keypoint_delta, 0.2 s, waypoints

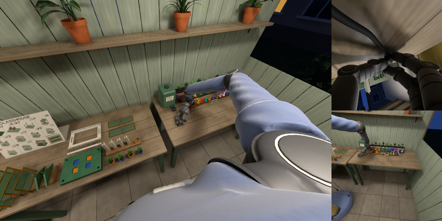R 115 872 609, -44 57 -69, 63 -35 -69, 0, tips 0 -9 172, 15 19 177, -15 2 172. Base. Camera 1734, 0 75 66, 100 0 0

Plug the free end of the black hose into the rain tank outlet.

R501500499501502502501502502t500518491i500471488m500493497 B500500500
